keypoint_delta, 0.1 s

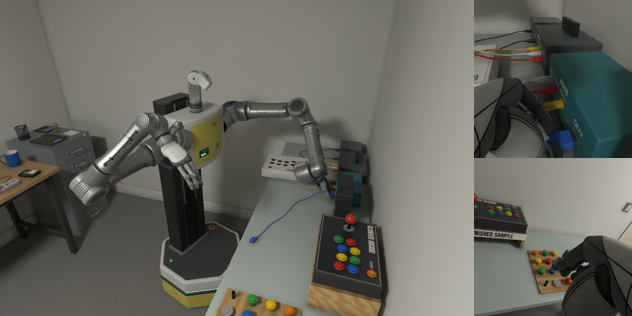R -175 571 933, 25 97 3, 55 -12 -83, 104, tips 9 -10 133, 25 112 135, 7 113 135, -11 113 131. L 465 872 1259, 56 81 -19, -28 -3 -96, 6, tips 17 -35 121, 19 -65 123, 7 -49 67, -11 -47 60. Base. Camera 904, -1 47 88, 100 1 0

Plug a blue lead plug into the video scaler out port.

R500500500500500500500500500t500500500 L502500499501500506498499495t505475489i505525485m500500500r500500499 B500500500
